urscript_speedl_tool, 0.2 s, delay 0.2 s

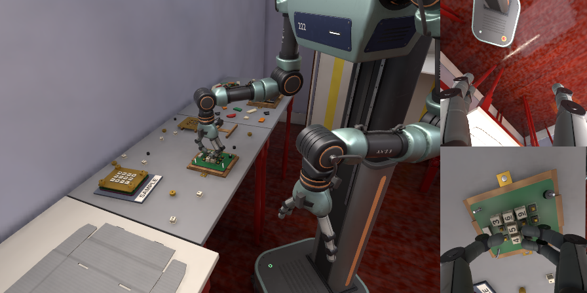R -74 576 872, 0 100 0, 77 0 -63, 25, tips 0 -23 130, 12 20 131, -12 19 130. L 173 506 417, 0 100 0, 48 0 -88, 126, tips 0 75 145, 12 -74 147, -12 -74 147. Base. Camera 621, -3 53 85, 100 6 0

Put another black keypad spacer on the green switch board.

speedl(in_tool([0.002, 0.001, -0.053, 0.00, 0.00, 0.00]), a=5) # right
rq_move(202) # right
set_thumb([0.000, 0.000, 0.000]) # right
set_index([0.000, 0.000, 0.000]) # right
set_middle([0.000, 0.000, 0.000]) # right
speedl(in_tool([0.000, 0.000, 0.000, 0.00, 0.00, 0.00]), a=5) # left
rq_move(0) # left
set_thumb([0.000, 0.000, 0.000]) # left
set_index([0.000, 0.000, 0.000]) # left
set_middle([0.000, 0.000, 0.000]) # left
set_base([0.000, 0.000, 0.00])
